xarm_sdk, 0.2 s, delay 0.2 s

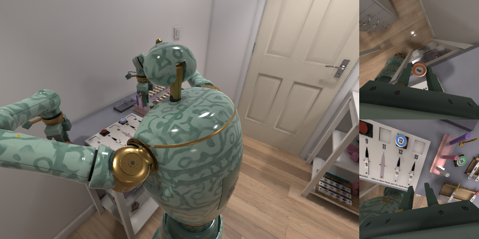R 427 -157 140, -1 1 -100, 49 -87 -1, 28. L 527 235 81, 0 0 -100, 76 -65 0, 36. Base. Camera -169 420 625, 44 -68 -59, -82 -57 3
right.set_servo_cartesian([427.0, -157.3, 139.6, -179.3, 0.3, 29.6])
right.set_gripper_position(216)
left.set_servo_cartesian([527.4, 234.6, 80.5, -179.8, 0.1, 49.7])
left.set_gripper_position(279)
base.move(0.0, 0.0, 0.0)

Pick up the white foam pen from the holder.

right.set_servo_cartesian([454.7, -196.1, 137.5, -179.4, 0.0, 65.5])
left.set_servo_cartesian([527.4, 234.7, 80.9, -179.8, 0.1, 49.7])
left.set_gripper_position(167)
base.move(0.0, 0.1, 0.0)
